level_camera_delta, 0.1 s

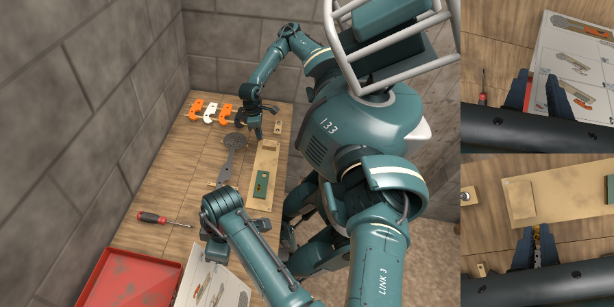R 126 786 799, 26 97 -5, -15 -1 -99, 9. L -13 638 255, -1 100 0, -19 -1 -98, 26. Base. Camera 878, 1 75 66, 100 -1 0

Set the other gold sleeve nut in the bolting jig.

R494500448500497499491 L500500500 B500500500
